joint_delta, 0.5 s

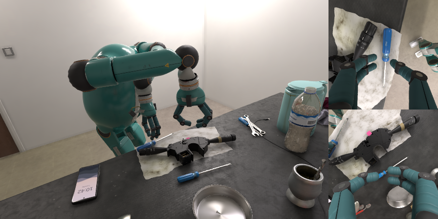R joints 84 89 -61 88 103 -89 19, 501 -418 164, 7 10 -99, 100 3 7, 16, tips 0 -17 129, 12 16 130, -12 16 130. L joints 128 -18 -91 52 -74 65 -125, 304 -339 56, 11 -16 -98, -77 61 -19, 29, tips 0 24 146, 12 -22 146, -12 -22 146. Torso joints 457. Camera 582 -973 493, -28 86 -42, 96 28 -8

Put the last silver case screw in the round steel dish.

R500500500500500500500499t500500500i500500500m500500500 L505594518587499489505489t500493500i500505500m500504500
